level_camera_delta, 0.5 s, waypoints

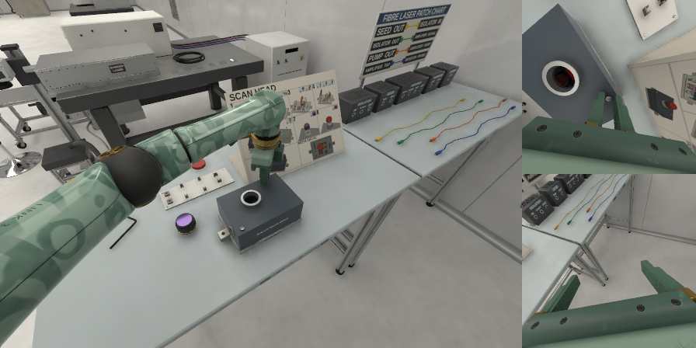R 590 344 248, 31 65 70, 92 0 -40, 110. L 11 431 438, 0 100 2, 23 -2 97, 17. Base. Camera 532, 0 69 72, 100 0 0

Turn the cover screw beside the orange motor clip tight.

R500500500 L500500499500367498500 B500500500
